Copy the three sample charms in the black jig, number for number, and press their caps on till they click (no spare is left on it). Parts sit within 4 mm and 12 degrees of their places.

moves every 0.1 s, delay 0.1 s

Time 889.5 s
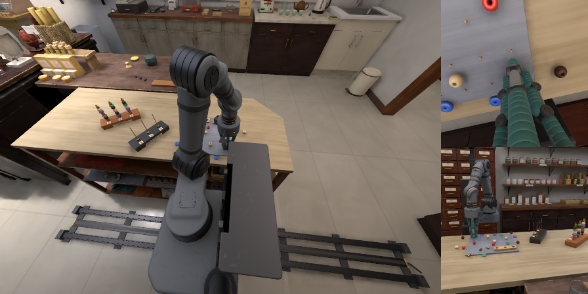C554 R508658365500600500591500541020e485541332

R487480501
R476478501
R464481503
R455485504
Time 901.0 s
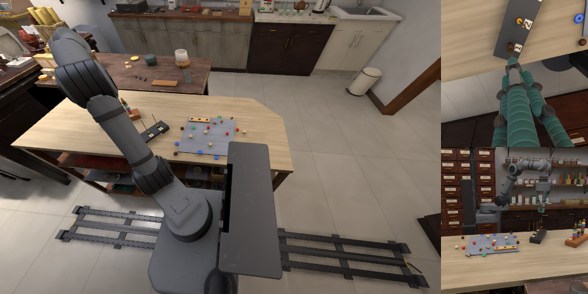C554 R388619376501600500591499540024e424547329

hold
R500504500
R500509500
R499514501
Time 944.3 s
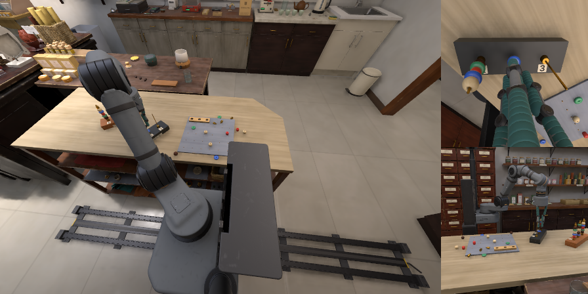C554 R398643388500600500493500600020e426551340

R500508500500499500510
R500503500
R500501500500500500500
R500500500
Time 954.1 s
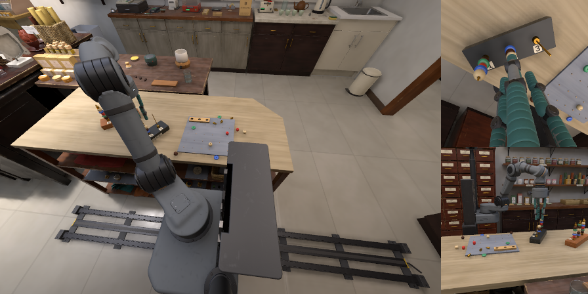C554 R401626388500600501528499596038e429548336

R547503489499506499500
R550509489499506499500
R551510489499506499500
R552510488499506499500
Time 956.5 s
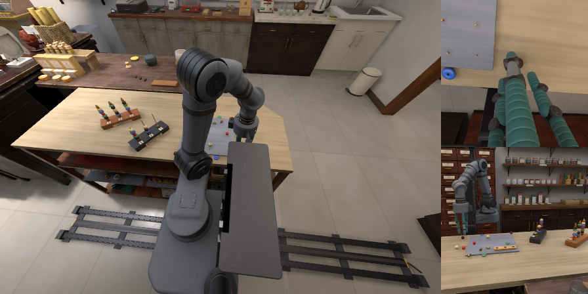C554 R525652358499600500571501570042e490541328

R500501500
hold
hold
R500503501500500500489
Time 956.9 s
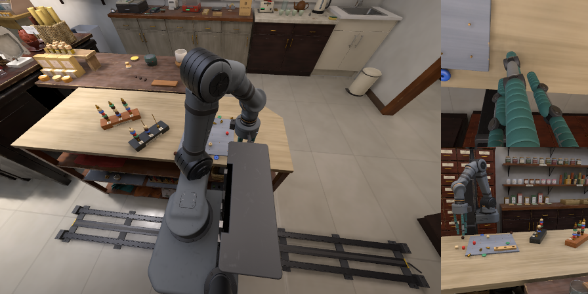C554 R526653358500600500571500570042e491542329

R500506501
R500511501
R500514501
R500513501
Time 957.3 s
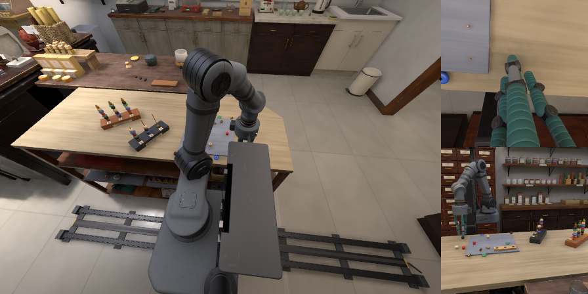C554 R526656358500600500571500570031e493542330

R499511500
R499507500
R500504500
hold
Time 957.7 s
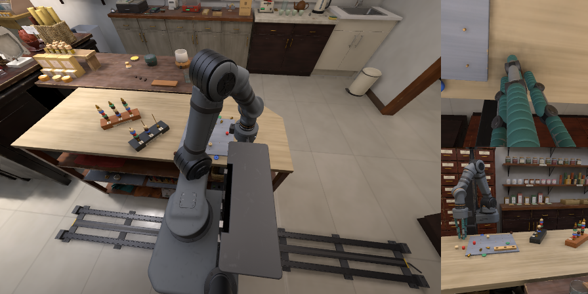C554 R526661358499600500572501570031e495544333

hold
hold
R500500500500500499479
hold
hold
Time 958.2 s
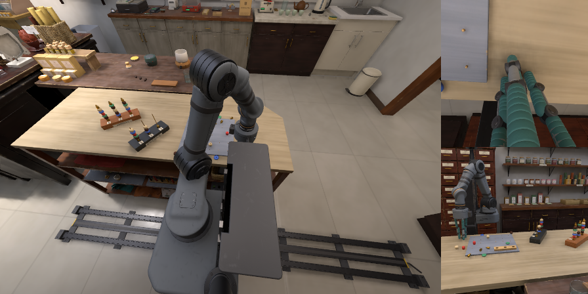C554 R526661358500600500571500570031e495544333

R500499500
hold
hold
hold
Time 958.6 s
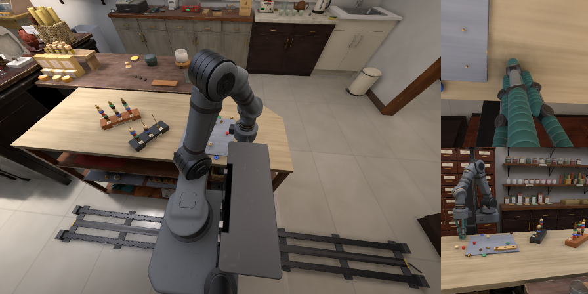C554 R526661358500600500572500570020e495544333

hold
R500498500
R500493500
R496487501
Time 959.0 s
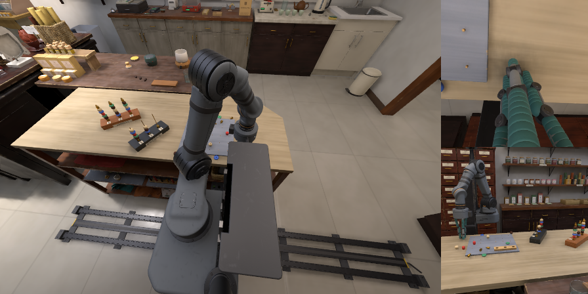C554 R526660358500600500572500570020e494543332

R488480503
R476478506
R464482508
R455485510500500501500
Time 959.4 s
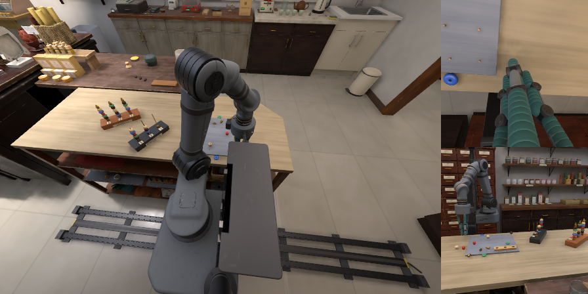C554 R521653360501600500572499570020e486541329

R452486511
R452487511
R452488512
R451488512
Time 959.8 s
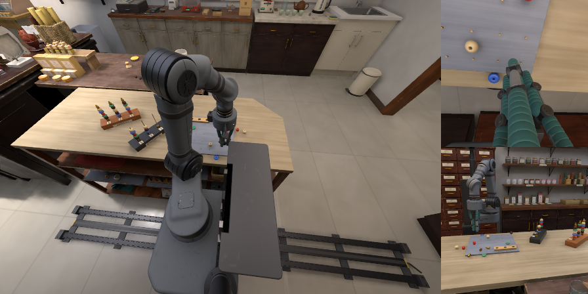C554 R501646364501600500572499570020e472539324

R451487511
R452487511
R452487512
R451488512
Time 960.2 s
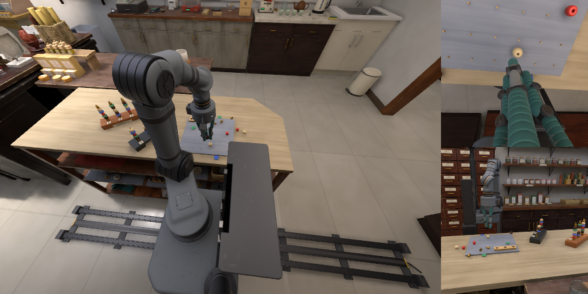C554 R480640369501600500572499570020e461539320

R451488511
R452487511
R452487511
R452487511500500502500
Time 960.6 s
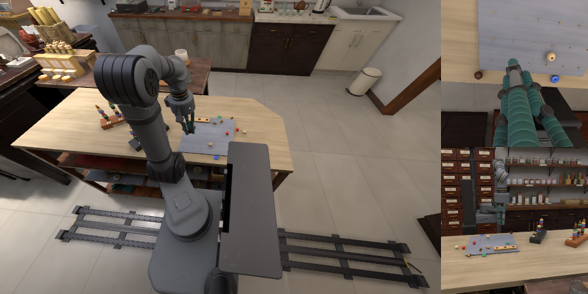C554 R458635374501600500572499570020e453539320

R452487512
R452488512
R452488511
R452487511
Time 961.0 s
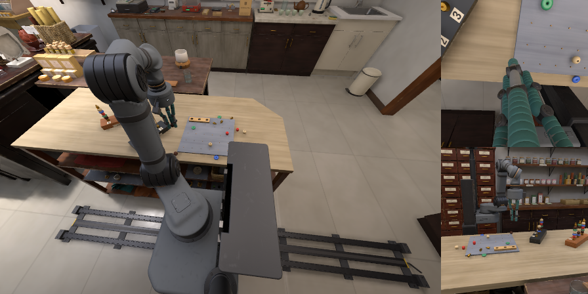C554 R437629379501600499572500569020e446541324

R452487511
R452487511
R452488511
R456490511
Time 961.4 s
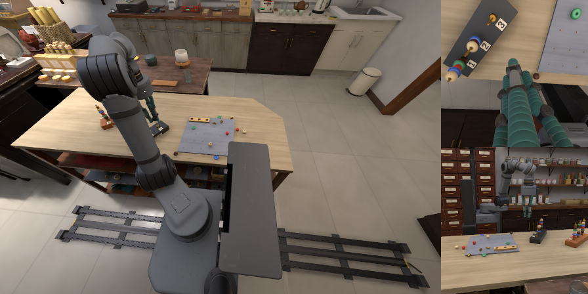C554 R416623384501600499572500569020e436544330

R462493510
R473497507
R486501504
R495501502
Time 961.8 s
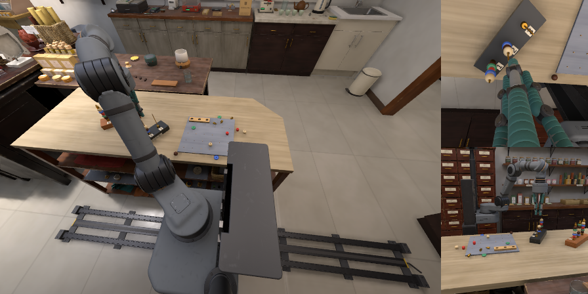C554 R399620388501600499572500569020e427549337

hold
hold
hold
R501504500
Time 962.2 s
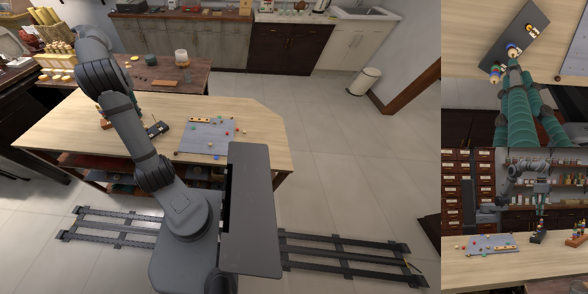C554 R398620389500600500572500570020e426549337

R500508500
R500513500
R500517500
R500519500
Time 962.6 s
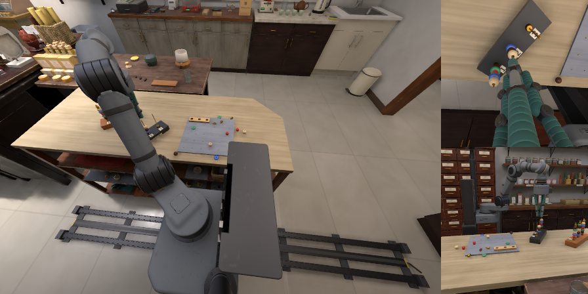C554 R398624389500600500572500570020e426549337

R500520500
R500521500
R500521500
R500515500
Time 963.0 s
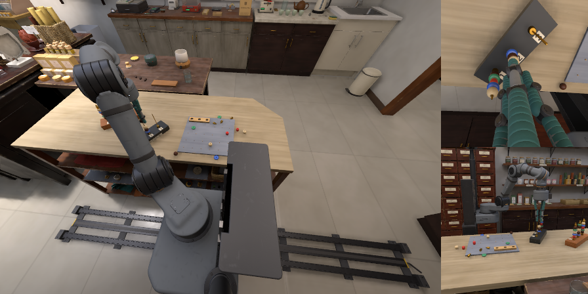C554 R398633389500600500572500570020e425550337

R500508500501500500510
R500503500
R500501500
hold
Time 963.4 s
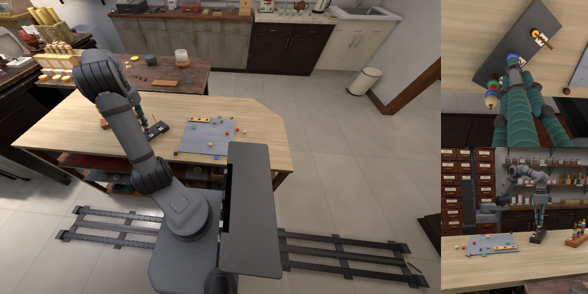C554 R398637389500600500572500570026e425550337

hold
hold
R500493500
R500485500
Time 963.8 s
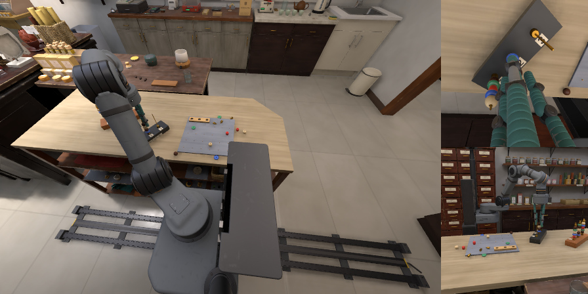C554 R398637389500600500572500570030e425550337

R501473500
R504465501499500500512
R512468503
R522480506
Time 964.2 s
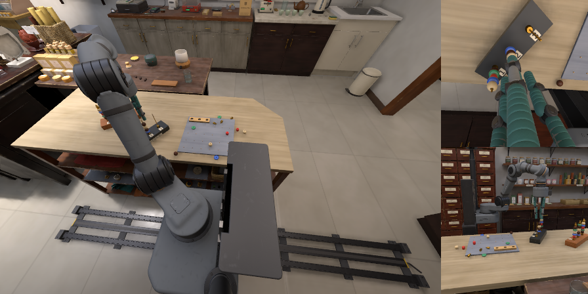C554 R399624389500600500572500570032e427549337

R532497508
R540511510
R544518511
R545519511
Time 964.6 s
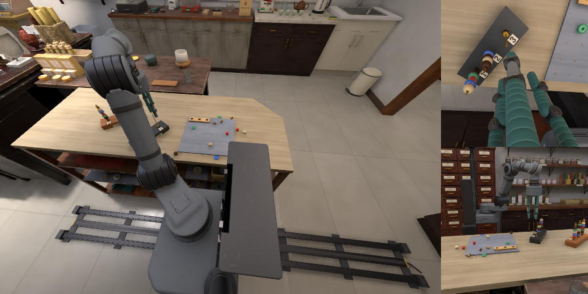C554 R414625393500600500572500570042e434547338

R545520511
R544522511
R542524511
R541525511
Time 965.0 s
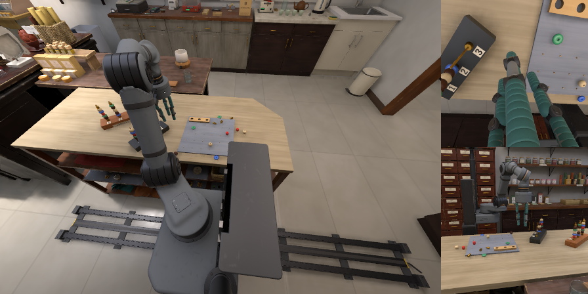C554 R434634397500600499572501570042e443547341

R542526510
R540525510
R536524509501500499500
R530522507
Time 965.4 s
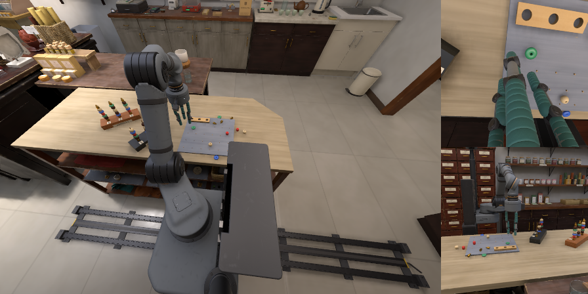C554 R451646402499600499572501570042e451549347

R519516504
R509509502
R502504501
hold
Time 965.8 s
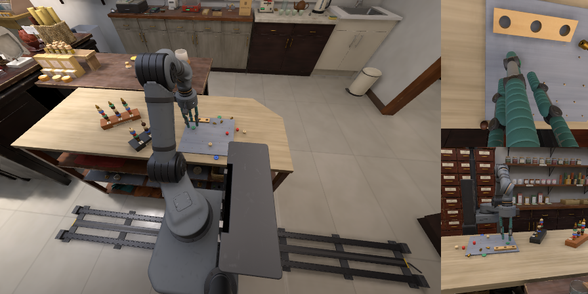C554 R458652403500600500572500570042e456551351

hold
hold
R500503500500500500493
R500506500
R500510500
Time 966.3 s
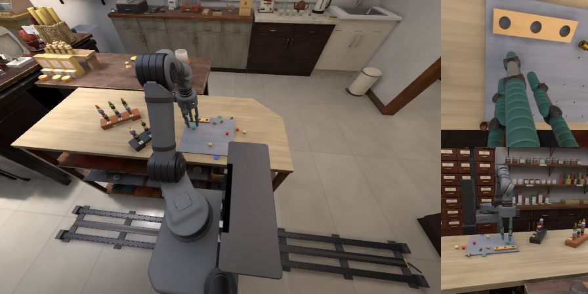C554 R459652403500600500572500570042e456551351

R500513500
R500513500
R500510501
R500507500
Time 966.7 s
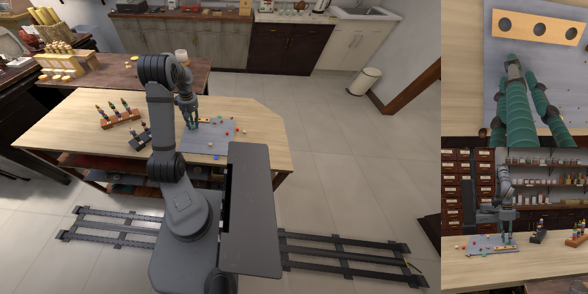C554 R458657403500600500572500570035e455553353

R500504500
hold
hold
R500500500500500500479
hold
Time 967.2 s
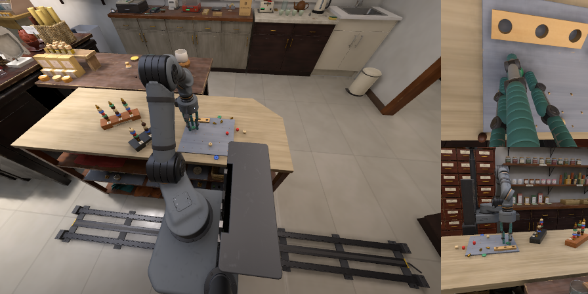C554 R458659403500600500572500570035e455553354

hold
hold
hold
hold
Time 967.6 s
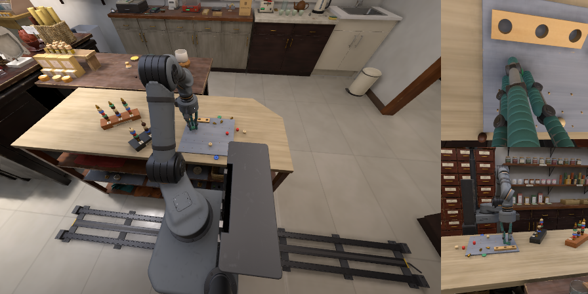C554 R458660403500600500572500570024e455553354

hold
hold
R500499500
R500495500
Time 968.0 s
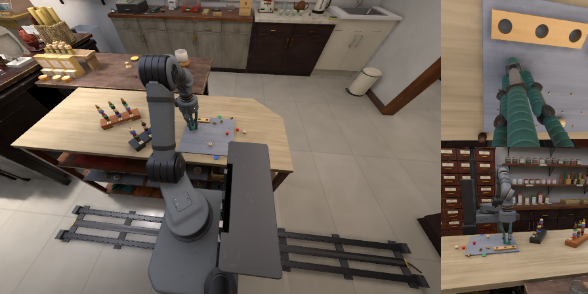C554 R458660403500600500572500570024e455553354

R499489500
R492480498
R483473496
R471471493
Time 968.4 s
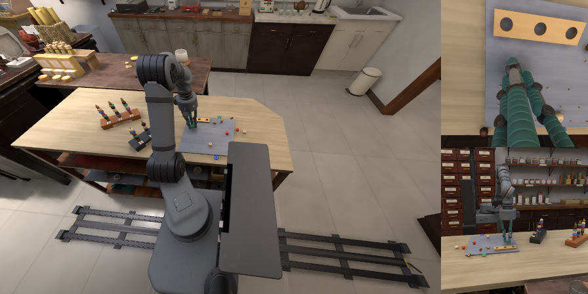C554 R457655403500600500572500570024e455552352

R462473490
R457474489
R456475488
R455475489
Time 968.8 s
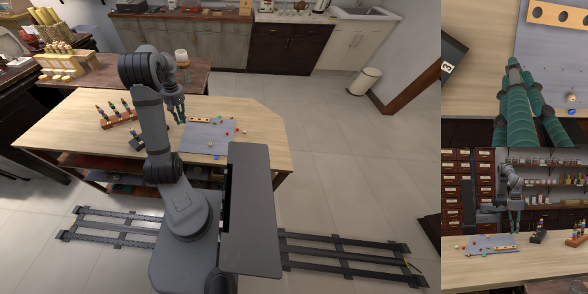C554 R442642399500600500572499570024e447548344

R455475489
R455475489
R455474489
R456475489
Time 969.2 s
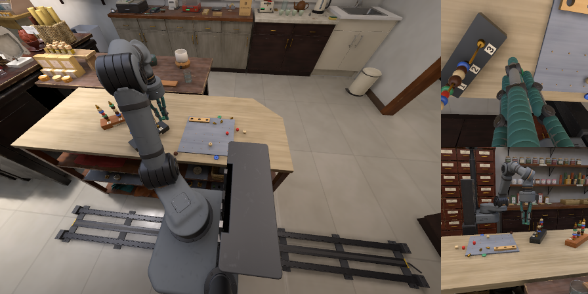C554 R422631395501600500572499570024e438547339

R457476489500500501500
R462480490
R468486492
R480494496
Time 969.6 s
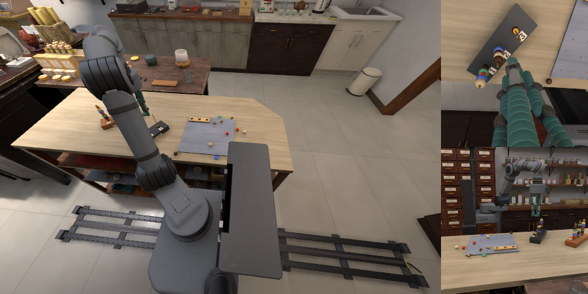C554 R404620390500600501572499569024e430548337

R490500499
hold
hold
hold
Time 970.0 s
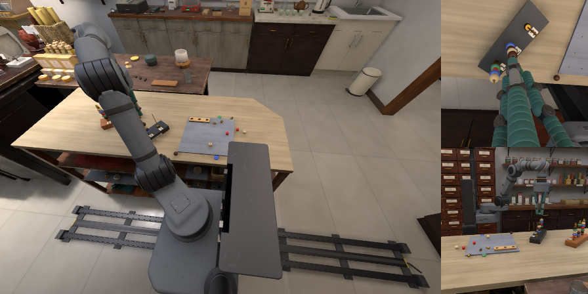C554 R398619389500600500572500569024e427549337

R500503500
R500507500
R500513499
R500518500
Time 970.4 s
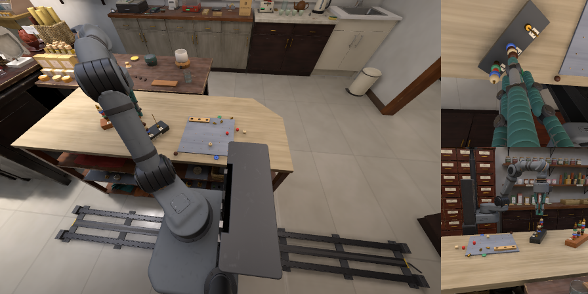C554 R398620389500600500572500570024e427549337

R499519500
R499517500
R500515500
R500513500
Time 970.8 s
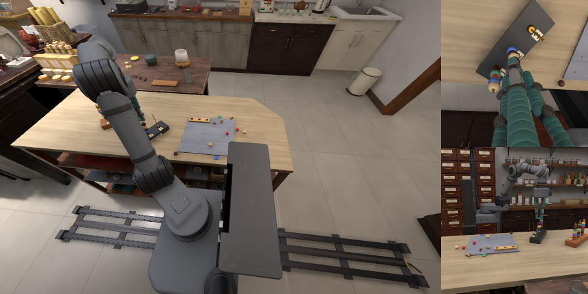C554 R398628389500600500572500569024e426549337

R500509500
R500505500500500500510
R500502500
hold
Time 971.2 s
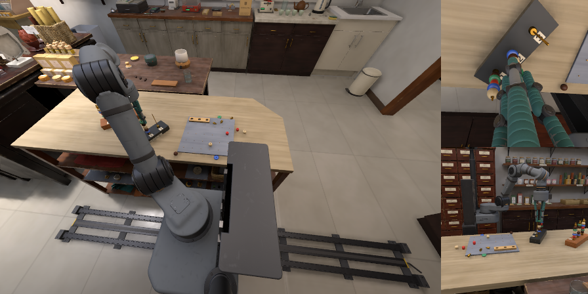C554 R398632389500600500572500569025e426550337

hold
hold
hold
R500494500
R502488500500500500508
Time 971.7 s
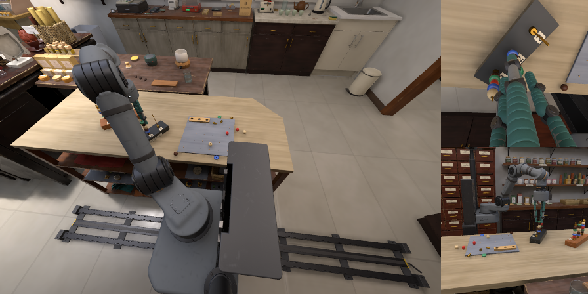C554 R398633389500600500572500569034e426550337

R511484500
R521485501
R533494501
R542504501
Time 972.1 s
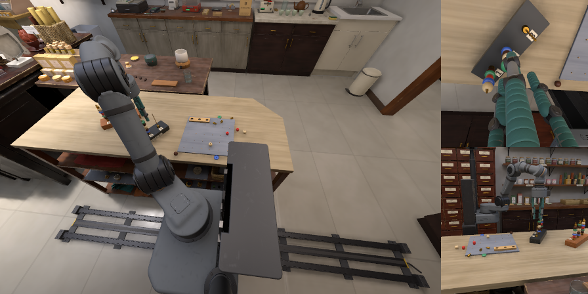C554 R402626389500600500572500570042e429548336

R548509502
R549511502
R550511501
R549511501
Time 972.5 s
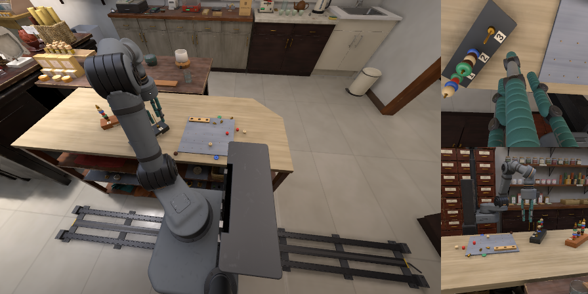C554 R422630389499600500572500570042e439544333

R549511502
R549510502
R550510501
R550511501500500499500
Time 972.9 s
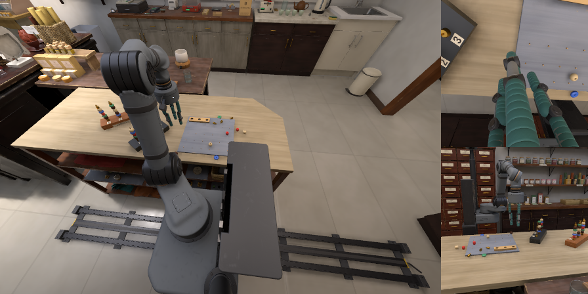C554 R444634390499600500572501570042e449543333

R549511501
R549511502
R549511502
R549511501
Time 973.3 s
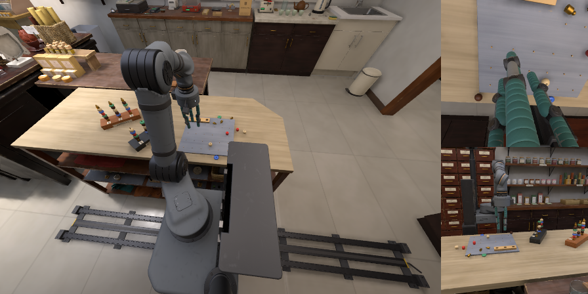C554 R466639390499600500572500570042e459543336

R549511501
R549510501500500499500
R549510502
R549511501
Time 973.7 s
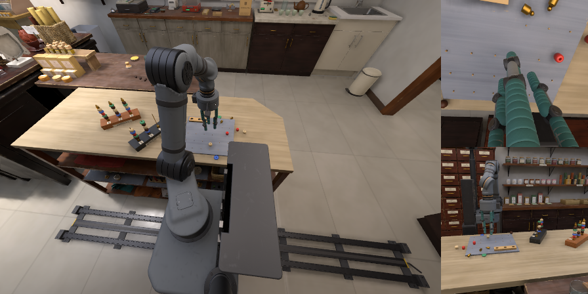C554 R487644390499600500572501570042e470544340

R544512501
R536511501
R522509501
R510506501
